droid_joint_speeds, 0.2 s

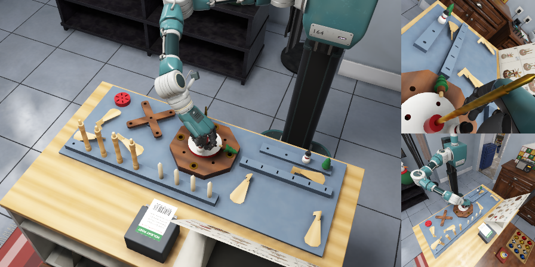R joints 79 65 -93 89 120 -56 -71, 526 -250 903, 6 1 -100, 17 99 2, 30, tips 15 25 124, 24 69 125, 7 69 125, -10 41 64, -22 40 58. Torso joints 706. Base. Camera 1282 65 1948, -58 -25 -78, -40 92 1

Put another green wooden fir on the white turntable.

[0.16, 0.01, 0.08, 0.13, -0.09, -0.09, 0.34, 0.69, 0.000, 0.000, 0.000, 0.000, 0.000, 0.000, 0.000, 0.000, 0.000, 0.000, 0.000, 0.007, 0.004, 0.000, 0.007, 0.000, 0.000, 0.000, 0.00]
